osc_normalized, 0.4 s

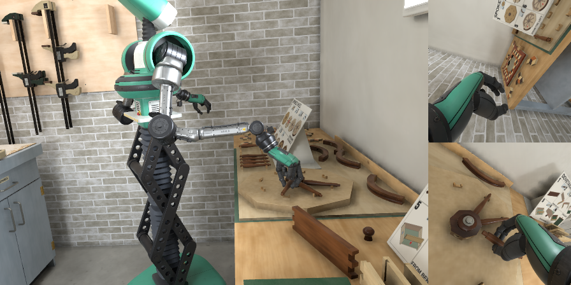R 259 -598 917, -2 -1 -100, 61 -79 0, 15, tips 16 32 124, 24 62 125, 6 62 125, -10 42 59, -22 41 54. L 397 360 1056, 48 32 -82, -80 55 -25, 26, tips 15 -26 124, 24 -67 126, 7 -68 125, -10 -41 66, -21 -39 59. Base. Camera -444 -1481 1344, 42 88 -23, 89 -45 -7

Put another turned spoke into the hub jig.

[0.015, -0.001, -0.072, -0.019, 0.029, 0.014, 0.98, 0.000, 0.000, 0.000, 0.000, 0.000, 0.000, 0.000, 0.000, 0.000, 0.000, 0.000, 0.000, 0.000, 0.000, 0.000, 0.000, 0.000, 0.000, 0.000, 0.000, 0.000, 0.46, 0.000, 0.000, 0.000, 0.000, 0.000, 0.000, 0.000, 0.000, 0.000, 0.000, 0.000, 0.000, 0.000, 0.000, 0.000, 0.000, 0.000, 0.000]
